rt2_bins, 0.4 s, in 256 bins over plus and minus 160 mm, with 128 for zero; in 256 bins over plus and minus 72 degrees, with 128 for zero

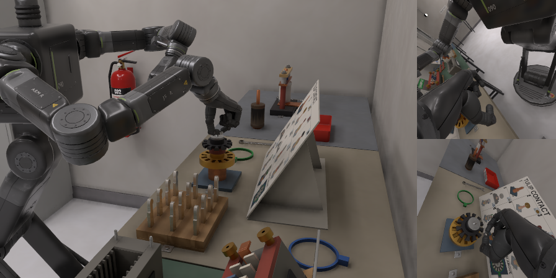R 537 -129 1058, 1 0 -100, 68 73 0, 2, tips 18 34 106, 19 58 108, 7 45 64, -10 42 57, -22 41 52. L 342 79 1102, 0 0 -100, 51 86 0, 29, tips 16 -16 107, 16 -78 108, 6 -43 74, -10 -40 66, -21 -39 59. Base. Camera 554 -1136 1430, -5 93 -36, 100 5 -1

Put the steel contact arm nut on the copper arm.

0 122 154 125 129 129 144 254 128 128 128 128 128 128 128 128 128 128 128 128 128 128 128 128 128 128 128 128 128 176 128 128 128 128 128 128 128 128 128 128 128 128 128 128 128 128 128 128
